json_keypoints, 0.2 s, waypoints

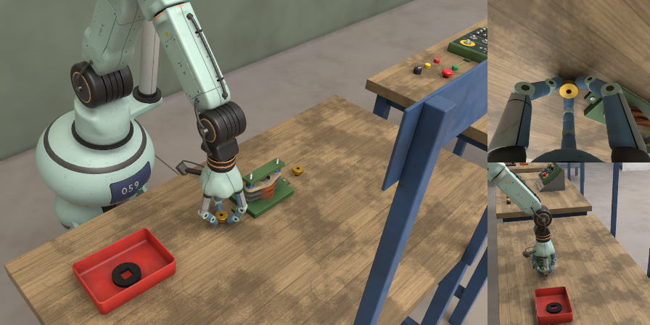R 402 -41 18, 1 1 -100, 13 99 1, 24, tips 0 -20 146, 17 10 146, -18 10 146. Base. Camera 911 -649 791, -47 63 -61, 78 62 5
{"arm": {"points": [401.1, -42.1, 138.0, 399.6, -63.1, 17.9, 405.3, -19.7, 18.2], "thumb": [0.0, -19.5, 145.8], "index": [16.8, 10.3, 145.9], "middle": [-17.9, 10.1, 145.7]}, "base": [0.0, 0.0, 0.000]}

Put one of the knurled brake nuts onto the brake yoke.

{"arm": {"points": [401.1, -42.1, 138.3, 400.6, -55.7, 18.2, 404.4, -27.1, 18.4], "thumb": [0.0, -9.5, 141.1], "index": [3.5, 2.6, 139.1], "middle": [-6.3, 3.6, 139.7]}, "base": [-0.1, 0.0, 0.000]}
